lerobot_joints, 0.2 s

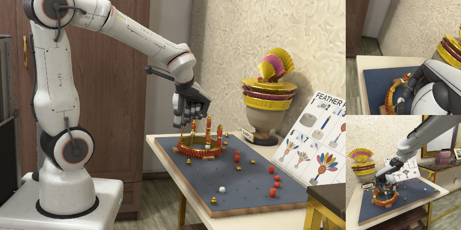R joints -38 -13 128 -137 -43 144, 359 348 113, -5 2 -100, 43 90 0, 1, tips 24 49 155, 26 80 157, 9 63 91, -15 60 82, -31 59 74. Torso joints 367. Camera 378 -963 527, -4 96 -27, 100 6 6
{"j1.pos": -37.6, "j2.pos": -13.0, "j3.pos": 128.0, "j4.pos": -137.3, "j5.pos": -42.6, "j6.pos": 144.2, "grip.pos": 1, "thumb_x.pos": 24.4, "thumb_y.pos": 48.6, "thumb_z.pos": 154.7, "index_x.pos": 25.8, "index_y.pos": 79.8, "index_z.pos": 156.7, "middle_x.pos": 9.0, "middle_y.pos": 62.7, "middle_z.pos": 91.5, "ring_x.pos": -14.7, "ring_y.pos": 59.7, "ring_z.pos": 81.8, "little_x.pos": -31.0, "little_y.pos": 58.8, "little_z.pos": 74.2, "t1.pos": 367.0}

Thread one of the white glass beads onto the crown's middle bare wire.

{"j1.pos": -37.4, "j2.pos": -12.6, "j3.pos": 128.9, "j4.pos": -136.3, "j5.pos": -40.9, "j6.pos": 141.7, "grip.pos": 0, "thumb_x.pos": 24.6, "thumb_y.pos": 52.2, "thumb_z.pos": 153.3, "index_x.pos": 26.7, "index_y.pos": 76.9, "index_z.pos": 155.5, "middle_x.pos": 9.0, "middle_y.pos": 62.7, "middle_z.pos": 91.4, "ring_x.pos": -15.0, "ring_y.pos": 60.0, "ring_z.pos": 81.5, "little_x.pos": -30.4, "little_y.pos": 58.8, "little_z.pos": 74.2, "t1.pos": 367.0}
